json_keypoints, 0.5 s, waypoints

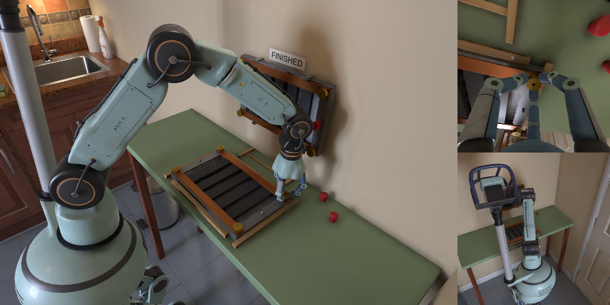R 453 -246 46, 0 0 -100, -24 -97 0, 21, tips 0 -18 146, 16 9 146, -17 10 146. Base. Camera -75 -644 677, 49 64 -59, 78 -62 -2
{"arm": {"points": [453.2, -245.3, 165.6, 458.1, -225.6, 45.6, 448.1, -265.6, 45.7], "thumb": [0.0, -18.1, 146.2], "index": [16.0, 8.7, 146.2], "middle": [-16.9, 9.8, 146.3]}, "base": [0.0, 0.0, 0.000]}

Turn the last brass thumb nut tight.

{"arm": {"points": [452.8, -245.4, 165.6, 437.9, -227.2, 45.5, 468.4, -264.1, 45.7], "thumb": [0.0, -21.8, 146.2], "index": [18.5, 9.7, 146.2], "middle": [-19.4, 11.3, 146.3]}, "base": [0.0, -0.1, 0.000]}
